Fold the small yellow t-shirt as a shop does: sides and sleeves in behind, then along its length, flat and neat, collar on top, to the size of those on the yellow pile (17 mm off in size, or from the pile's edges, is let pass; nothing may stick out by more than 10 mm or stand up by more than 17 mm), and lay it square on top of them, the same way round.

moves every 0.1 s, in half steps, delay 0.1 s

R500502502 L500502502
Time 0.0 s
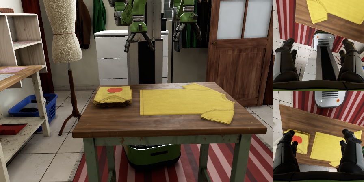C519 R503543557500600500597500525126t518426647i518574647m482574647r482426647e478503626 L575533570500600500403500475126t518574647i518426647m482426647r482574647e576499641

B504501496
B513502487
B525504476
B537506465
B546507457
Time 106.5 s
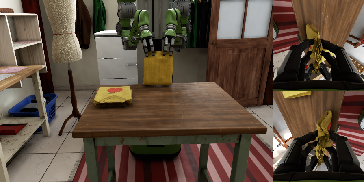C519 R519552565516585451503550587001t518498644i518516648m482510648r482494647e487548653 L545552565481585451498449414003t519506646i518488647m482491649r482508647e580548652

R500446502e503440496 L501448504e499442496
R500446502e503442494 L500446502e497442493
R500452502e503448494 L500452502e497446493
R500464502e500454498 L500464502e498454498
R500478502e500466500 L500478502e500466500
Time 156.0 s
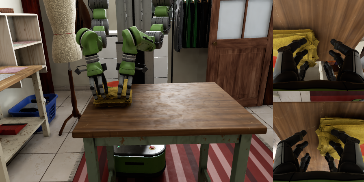C519 R457582479517598492500508600065t518460646i518541646m482540646r482460646e445530561 L484582478482598492500491400065t519540647i518460646m482460647r482540647e523532554

L500500500
hold
hold
Ri500496500
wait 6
L500496502
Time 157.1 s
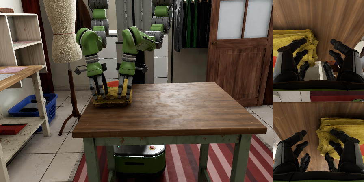C519 R457582479517598492500508600064t518460646i518540646m482540646r482460646e445530561 L484581477482598492500491400065t519540647i518460646m482460647r482540647e523532554

Ri500497500 L499490504
Ri500497500 L497488508
Ri500497500 L496490512
Ri500497501 L495496517
L495500519
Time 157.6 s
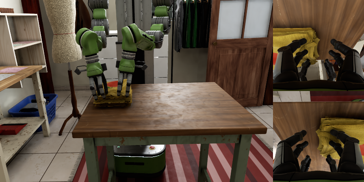C519 R457582479517598492500508600063t518460646i518540647m482540646r482460646e445530561 L483579479482598491500491400065t519540647i518460646m482460647r482540647e523532555

L496506516
Ri500498500 L496510514
L497516510
L497516506
L500512502
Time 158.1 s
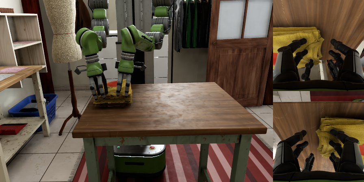C519 R457582479517598492500508600064t518460646i518540647m482540646r482460646e445530561 L482581482482598491500491400065t519540647i518460646m482460647r482540647e523534558

L500510500
hold
L502504498
L503504496
Ri500499499 L503504494i500500501
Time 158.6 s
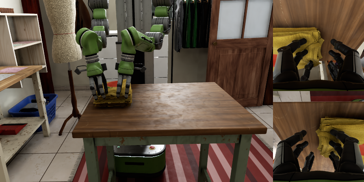C519 R457582479517598492500508600063t518460646i518540647m482540646r482460646e445530561 L482582482482598492500492400065t519540647i518459646m482460647r482540647e523534557

L503502492
L503502492i500502501
L503504494
L503504496i500504500
Li500505500
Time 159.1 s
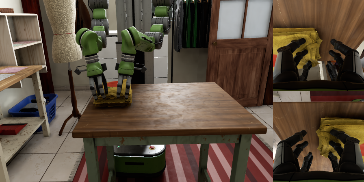C519 R457582479517598492500508600064t518460646i518540646m482540646r482460646e445530561 L482582480482598492500492400068t519540647i518457647m482460647r482540647e523533556

Li500506500
hold
Li500505500
hold
Ri500499500
Ri500499501 Li500504500
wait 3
Li500504499
hold
hold
Li500501500
L500496500
L500490498i500500501
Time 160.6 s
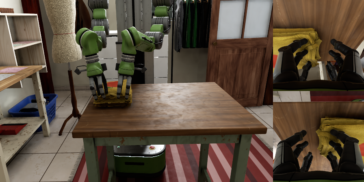C519 R457582479517598492500508600064t518460646i518540647m482540646r482460646e445530561 L483582480482598492500492400062t519540647i518463646m482460647r482540647e523533556

L501488496i500499501
L501488496
L499492494i500498500
L500498490
L501506492
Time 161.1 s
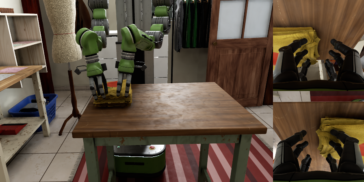C519 R457582479517598492500508600064t518460646i518540647m482540646r482460646e445530561 L483579479482598491500491400063t519540647i518461647m482460647r482540647e523532554

Ri500499499 L501512494
L501514496
L500514498
L502510500
L502504500
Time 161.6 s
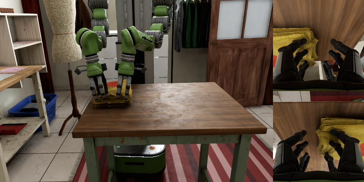C519 R457582479517598492500508600064t518460646i518540646m482540646r482460646e445530561 L482582477482598492500491400065t519540647i518460647m482460647r482540647e523531553

L503502496
L503504494
Ri500499500 L503502494
Ri500499501 L501500496
L501502496
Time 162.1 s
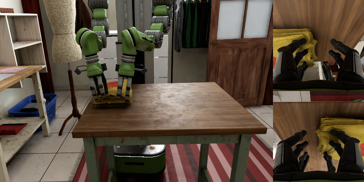C519 R457582479517598492500508600064t518460646i518540646m482540646r482460646e445530561 L483582475482598492500492400065t519540647i518459647m482460647r482540647e523531552

Li500501500
hold
hold
R500492500t500494500i500505500m500506500r500494500 L500492500t500506500i500495500m500494500r500506500
R500484498t500489500i500512500m500511500r500489500 L500484498t500511500i500488500m500489500r500511500
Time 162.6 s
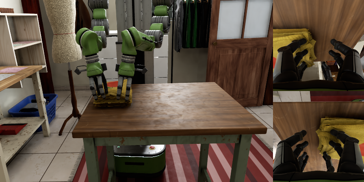C519 R457581479517598492500508600066t518459646i518541647m482541646r482459646e445530561 L483581475482598492500492400067t519541647i518459647m482459647r482541647e522531551

R501474496t500484500i500520499m500516500r500484500 L501474496t500516500i500481500m500484500r500516500
R502468498t500483500i500519499m500518500r500482500 L500468498t500517500i500482500m500482500r500518500
R502460502t500482500i500518499m500519500r500481500 L500460502t500516500i500483500m500481500r500518500
R501454508t500485501i500516500m500518500r500482500 L501454508t500519499i500484499m500481499r500518499
R499448518496500499500t500487500i500512500m500513500r500487500 L501448518496500499500t500512499
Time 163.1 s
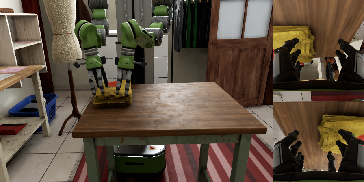C519 R457573478517598491500509600114t518435647i518565646m482564647r482436647e445527560 L483573474482598491500491400114t519564647i518435647m482435647r482564647e522528550

R502444529492500499500t500494500i500506500 L500444528492500499500t500506500i500494500r500507500
R502444541492502499500 L500442540492500499500
R501446549492502501500 L501442549492500501500
R500450555492500501500 L502448555492502501500
R501452559494500501500 L503452559492502499500
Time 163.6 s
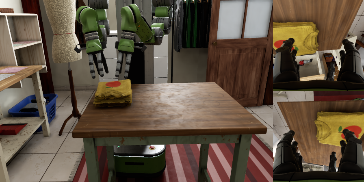C519 R457557488517597484501517599126t518426647i518574646m482574647r482426647e445526568 L483557483482597484500484401126t519574647i518426647m482426646r482575647e523528558

R502454567494500501500 L502454565494500499500
R501456573492500499500 L503456573494500499500
R498460579492500499500 L504460580492502499500
R498466581494500501500 L504466583492502499500
R501472585494500501500 L505472590494500499500e524490568
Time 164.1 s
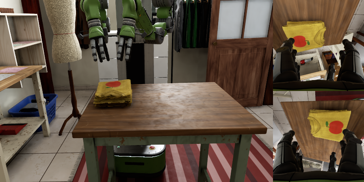C519 R458544506517595475501525597126t518426647i518574646m482574647r482426647e445526586 L485544502482595476499475403126t519574647i518426647m482426646r482574647e527528572

R501478589494500501500 L506478596494500499500e529488573
R500482593494500501500 L505480602492502499500
R500484593494500499500e494506582 L504484606492502499500
R502486583494500499500 L504488596494500499500
R501492573494500501500 L502490581494500499500
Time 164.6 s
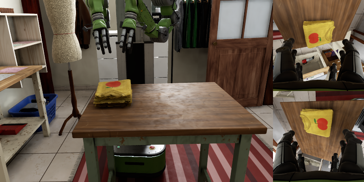C519 R458537532517593467502533594126t518426647i518574646m482574647r482426647e444528613 L486537531482593467499467406126t519574647i518426647m482426646r482574647e538529596

R501494561494500501500 L500492565494502499500
R500498553494502501500 L500498555494502499500
R499500544494502499500 L501500545492500499500
R500500538494500499500 L500498538492500499500
R501500531e494502523 L501500531
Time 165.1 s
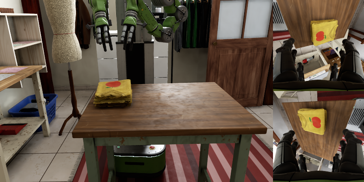C519 R458534545516590460503540592126t518426647i518574646m482574647r482426647e442531625 L487535544482590461499460408126t519574647i518426647m482426646r482574647e545530602

R501502522 L501502520
R500502510500500500500 L500502510
hold
R500504500
hold
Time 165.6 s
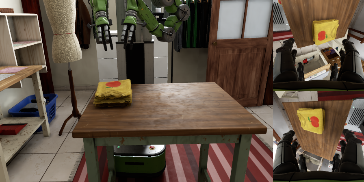C519 R458534549516590459502541591126t518426647i518574646m482574647r482426647e441532629 L487534548482590460498459409126t519574647i518426647m482426646r482574647e547529604

L500504500
hold
R502506502
hold
R500504500
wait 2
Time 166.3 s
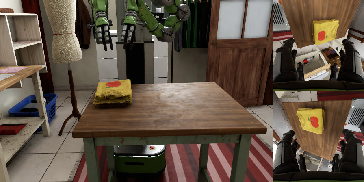C519 R458534549517590459502541591126t518426647i518574646m482574647r482426647e441532629 L487534548482590460498459409126t519574647i518426647m482426646r482574647e547529604

hold
R502504490504500503500t500505500i500494500m500494500r500506500 L500504490502500500500t500495500i500506500m500507501r500494500
R501506478506500503500t500511500i500488500m500489500r500511500 L499506478506500499500t500489500i500511500m500512501r500488500
R501508470508500501500t500511500i500488500m500489500r500511500 L501506470509498497500t500489499i500511499m500512500
R499508465508500501500t500509500i500488500m500490500r500511500 L501508466507498497500t500491499i500510499m500510499r500490499
R500510462506500503500t500506500i500488500m500490500r500511500 L500510462506500499500t500494499i500511499m500510499r500490499
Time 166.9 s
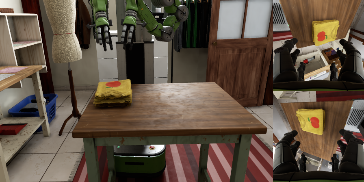C519 R458535544515592464502536593108t518437647i518562647m482563647r482437647e442529623 L487535543484592464498464407109t519562647i518438647m482438647r482563647e543528601

R500510458506500503500t500505500i500488500m500490500r500511500 L498512457506500499500t500495500i500512500m500511500r500489500
R499512451506500503500t500505500i500488500m500490500r500511500 L499512451506498499500t500495500i500513500m500512500r500488500
R500514445506500503500t500506500i500488500m500490500r500511500 L500514447506498499500t500493500i500513500m500513500r500488500
R501518438506500501500t500507499i500495500m500490499r500511499 L497518439506498499500t500492500i500506500m500511500r500489500
R501520429506500501500t500508500i500495500m500490500r500504500 L496520431507498497500t500491500i500505500m500505500r500495500
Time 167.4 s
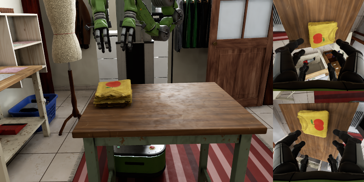C519 R458538530513595471501530596082t518447647i518544647m482548647r482454647e444526608 L486538530486595471499470405081t519553646i518456646m482455646r482546647e535526593

R500522423506500503500t500509500i500496500m500496500r500505500 L497522427507498497500t500491500i500504500m500503500r500496500
R500524421504500503500t500509500m500497500 L495526426506500499500t500491500
R502528423504500503500t500501499i500493499m500493499r500508499 L495528426504500499500t500496500i500513499m500514499r500487499
R503530426506500503500t500512498i500478496m500477496r500523496 L495528428504498499500i500501500m500501500r500499500
R503532430506500503500t500503500i500501500m500499500r500499500 L496532433504498499500t500499500
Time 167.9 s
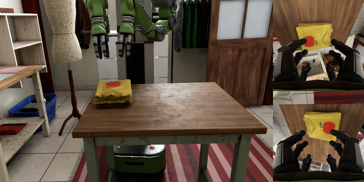C519 R458544512511597477500524597066t518457647i518539646m482540647r482461647e445526591 L485544512488597477499477403064t519541646i518462646m482461646r482539646e529525580

R502536432504500501500m500506501e505488440 L496538433504498499500
R502544432504500501500t500497501e505492440 L494544432506498499500e489498468
R500548433504500503500 L494546434506498499500
R501550439504500503500 L493550440506498499500
R500552445506500503500 L494552445504500499500
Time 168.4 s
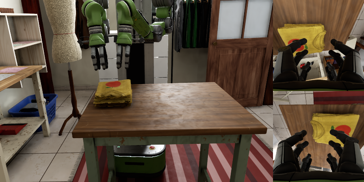C519 R457555491509598484499516599063t518460647i518540646m482539647r482460647e447524571 L483555491491598484500484401064t519540646i518461646m482460646r482540647e522524563

R501554454506500503500 L497556453504500499500
R500556460504500501500 L500556462504498499500
R501556468504500501500 L499556469504498499500
R500552474504500503500 L498556475504498499500
R501550482 L499552482
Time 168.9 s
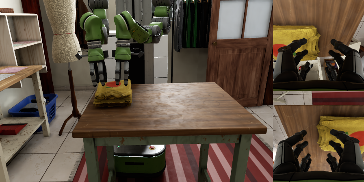C519 R457568480508599490499510600064t518460647i518540646m482540647r482460647e447525561 L482568480493599490501490401064t519540646i518461646m482460646r482540647e520525555

R502544488 L502544488500500500500
R501536494 L501536494
R501528496 L500530498
R500524500 L500522500
R500518502 L500518502
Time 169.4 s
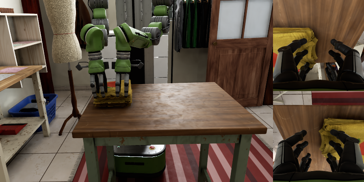C519 R457579476507599491498509600064t518460647i518540646m482540647r482460647e447527558 L482580477493599492501492400064t519540646i518461646m482460646r482540647e519527552

R500512502 L500514502
R502510502 L500510502
hold
R500502500
R500502498 L502502500
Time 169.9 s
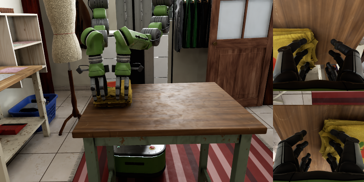C519 R457582476507599491499509600063t518460647i518540646m482540647r482460647e447529559 L482583476493599491501491400064t519540646i518461646m482460646r482540647e519528552

L502502498i500499501
R501502496 L501502496
R501502496 L501502496
R501502496 L501502496
R501502496i500499501 L501502496i500501500
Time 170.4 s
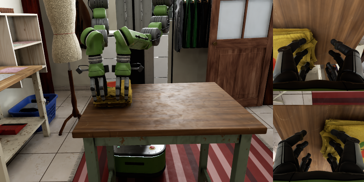C519 R457582475507599491499509600065t518460647i518541646m482540647r482460647e447528558 L482582476493599491501491400066t519540646i518459647m482460646r482540647e519527551

R501502496i500498501 L501502496
R501502496 L501502496i500502500
Ri500496500 L501502496
R500502498 Li500502499
Ri500496500 L500502498i500503499
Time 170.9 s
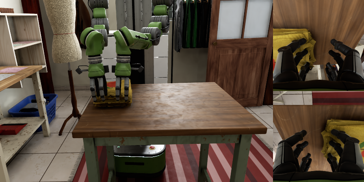C519 R457582474507599491499509600066t518460647i518542647m482540647r482460647e448527556 L482583474493599492501492400066t519540646i518458647m482460646r482540647e519527550

Ri500496500
hold
Ri500496499
R502502500500500500500
hold
hold
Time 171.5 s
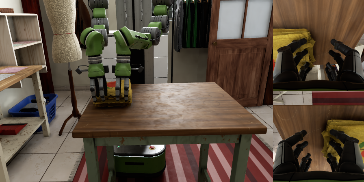C519 R457582474507599491499509600062t518460647i518538646m482540647r482460647e448527556 L482583474493599491501491400065t519540646i518460646m482460646r482540647e519527550

R500502502i500499500 L500494502i500502501
L500488502
Ri500500501 L502484502500500502500i500501501
L505484507499500504500i500499500
Ri500501501 L510490512499500506500
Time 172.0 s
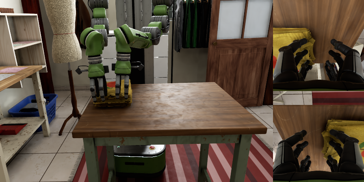C519 R457582474507599491499509600062t518460647i518538647m482540647r482460647e448527556 L482580474492599491501491400063t519540646i518461647m482460646r482540647e519526550

Ri500501500 L514498516501502508500
L512506514500502510500
L510512512499500508500
Ri500501500 L505516509499500504500
Ri500502500 L503516505
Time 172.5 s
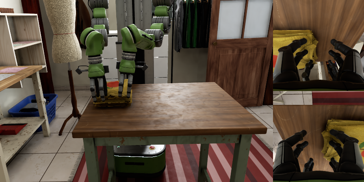C519 R457582474507599491499509600062t518460647i518539647m482540647r482460647e448527556 L485581477485598491501491400064t519540646i518460647m482460646r482540647e523530554

L502512502
L500510502
Ri500502500
L502504500
R502502500 L502502498i500499500
